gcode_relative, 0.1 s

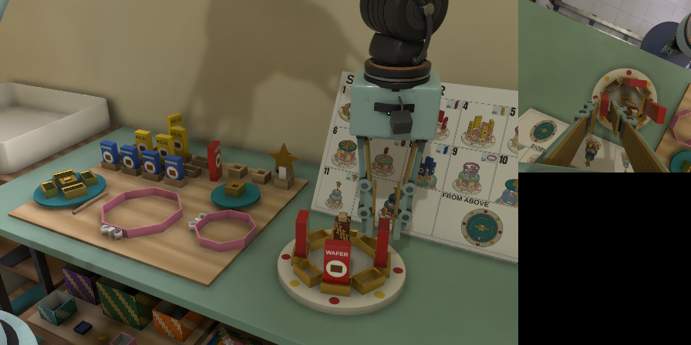R 541 -413 112, 1 0 -100, -25 97 0, 28. Camera -140 -580 551, 77 45 -45, 49 -87 -4

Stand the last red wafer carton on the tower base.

G91 G1 X1.2 Y4.3 Z18.8
